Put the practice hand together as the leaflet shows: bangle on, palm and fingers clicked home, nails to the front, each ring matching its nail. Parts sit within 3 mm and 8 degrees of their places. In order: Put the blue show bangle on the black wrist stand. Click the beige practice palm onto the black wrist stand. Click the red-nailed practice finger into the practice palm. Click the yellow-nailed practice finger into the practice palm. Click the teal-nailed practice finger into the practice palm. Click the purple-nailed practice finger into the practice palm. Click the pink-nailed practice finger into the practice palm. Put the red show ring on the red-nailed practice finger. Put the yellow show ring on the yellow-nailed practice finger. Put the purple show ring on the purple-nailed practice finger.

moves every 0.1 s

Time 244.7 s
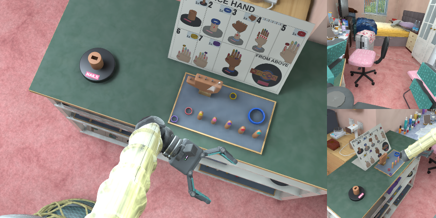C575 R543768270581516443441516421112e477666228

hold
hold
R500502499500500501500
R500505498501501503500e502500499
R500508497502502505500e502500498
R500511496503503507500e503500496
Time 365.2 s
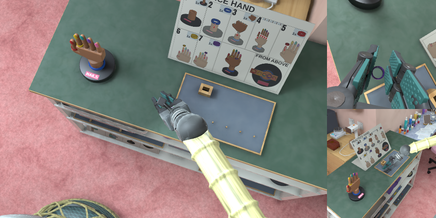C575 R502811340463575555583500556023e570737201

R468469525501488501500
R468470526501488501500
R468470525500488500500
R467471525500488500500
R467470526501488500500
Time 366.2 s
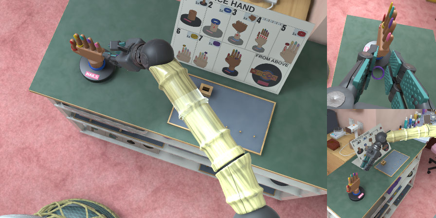C575 R465777368441574532548500587023e557735243

R465475525500489500500e474495539
R464480524500491500500e474497537
R466486521500493500500e476498532
R474493514501495501500e483500522
R484498508e490500512
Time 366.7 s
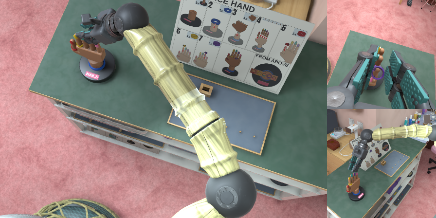C575 R448768380437574522533501594023e543733261

R493500503e496500505
R497500501500500500500e499500502
R499500500
hold
hold
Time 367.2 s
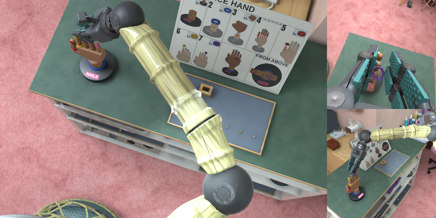C575 R446768381436574522533500594023e542733263

R500503499
R501506499
R501508499
R500510499
R499514500
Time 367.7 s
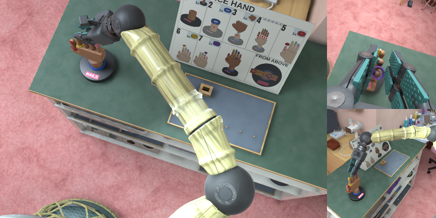C575 R446772380436574522533500594023e543735263

R500518500
R500520500
R500519500
R500519500
R500519500
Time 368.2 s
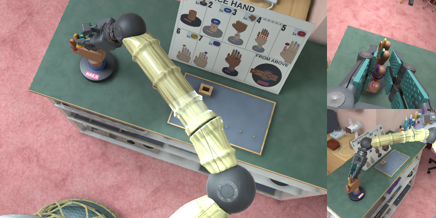C575 R446783380436574522533500594023e545740264

R500518500
R500515500
R499512500
R500508500
R500505500
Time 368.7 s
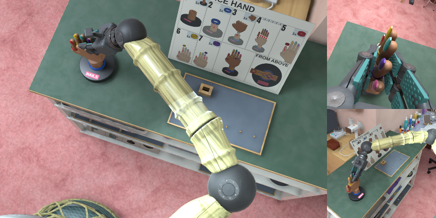C575 R446790380436574522533500594023e546743264

R500502500
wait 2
R500501500
R500500500500500500510
R500500500500500500508
hold
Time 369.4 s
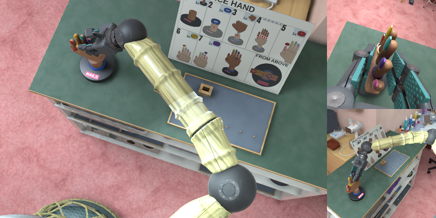C575 R446790380436574522533500594031e546743264

hold
R499498500
R501494499
R503487497500500500503e499490495
R509478495500502500500e501485489
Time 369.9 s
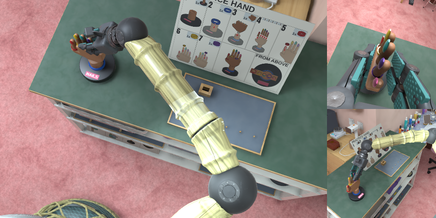C575 R447786380436574523534500594034e546741263

R516472495500505500510e505485484
R525470497500508500500
R533472500500510500508
R538475504500512500500
R539479506500513500507
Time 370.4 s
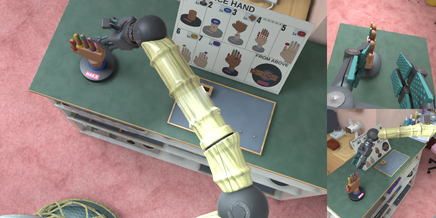C575 R464771380442574534550500586053e550733252

R537483507501512500500
R534486507501512500503
R525491506500509500500
R516494504500506500500
R508498503
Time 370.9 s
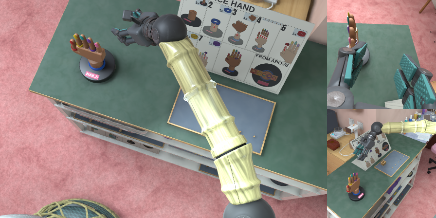C575 R479765383448573544564500577060e552730245

hold
hold
hold
hold
hold
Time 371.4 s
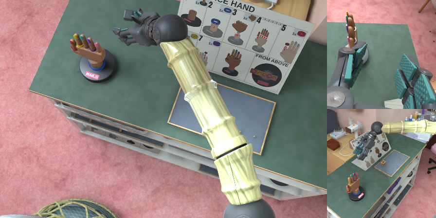C575 R479765383448573544564500577060e552730245

hold
hold
hold
hold
hold
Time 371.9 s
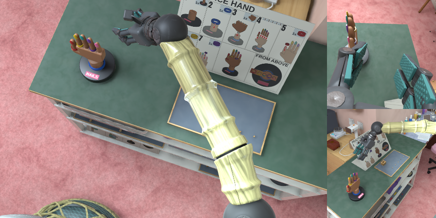C575 R479765383448573544564500577060e552729245

done
